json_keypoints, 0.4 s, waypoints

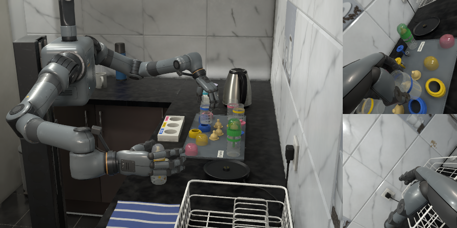R 434 -700 265, 75 66 1, 66 -75 0, 96, tips 17 -13 122, 29 106 123, 6 107 125, -18 107 121. L 629 72 142, 0 0 -100, -68 73 0, 48, tips 16 -12 123, 26 -77 125, 6 -76 124, -13 -42 57. Base. Camera 427 -1777 727, 2 95 -32, 100 -3 -1
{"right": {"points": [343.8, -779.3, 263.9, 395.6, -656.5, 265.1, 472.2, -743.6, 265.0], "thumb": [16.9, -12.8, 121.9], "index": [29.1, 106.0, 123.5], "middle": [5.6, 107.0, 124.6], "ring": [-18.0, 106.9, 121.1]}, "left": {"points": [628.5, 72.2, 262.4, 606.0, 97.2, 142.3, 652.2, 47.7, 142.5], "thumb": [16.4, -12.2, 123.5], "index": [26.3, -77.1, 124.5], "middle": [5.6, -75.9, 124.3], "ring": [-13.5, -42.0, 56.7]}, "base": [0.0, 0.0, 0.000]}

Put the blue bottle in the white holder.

{"right": {"points": [343.5, -779.2, 263.9, 395.5, -656.5, 265.0, 472.0, -743.7, 264.9], "thumb": [16.8, -12.7, 121.9], "index": [29.1, 105.9, 123.5], "ring": [-18.0, 106.8, 121.1]}, "left": {"points": [507.3, 55.8, 250.8, 497.6, 80.6, 130.8, 516.5, 30.8, 130.8], "thumb": [18.1, -31.4, 121.1], "index": [25.4, -66.7, 122.8], "middle": [5.6, -66.6, 121.7], "ring": [-13.2, -41.2, 57.1]}, "base": [0.0, 0.0, -0.001]}
